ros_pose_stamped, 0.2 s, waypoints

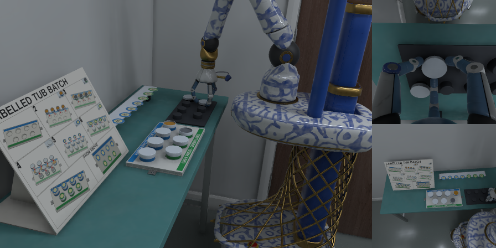R 352 -95 28, 0 0 -100, 55 84 0, 51, tips 0 -33 147, 29 17 146, -29 17 146. Base. Camera 192 1422 578, 14 -91 -40, -98 -18 6
pose: {position: {x: 0.3515, y: -0.0948, z: 0.0276}, orientation: {x: 0.286, y: 0.958, z: 0.001, w: 0.002}}
gripper: {position: 0.0508}
thumb: {thumb_x: 0.0000, thumb_y: -0.0327, thumb_z: 0.1465}
index: {index_x: 0.0292, index_y: 0.0171, index_z: 0.1463}
middle: {middle_x: -0.0290, middle_y: 0.0170, middle_z: 0.1465}
base: {forward: 0.0000, left: 0.0000, turn_left: 0.000}

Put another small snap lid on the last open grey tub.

pose: {position: {x: 0.3516, y: -0.0943, z: 0.0354}, orientation: {x: 0.286, y: 0.958, z: 0.001, w: 0.002}}
gripper: {position: 0.0326}
thumb: {thumb_x: 0.0000, thumb_y: -0.0192, thumb_z: 0.1420}
index: {index_x: 0.0133, index_y: 0.0077, index_z: 0.1402}
middle: {middle_x: -0.0126, middle_y: 0.0070, middle_z: 0.1399}
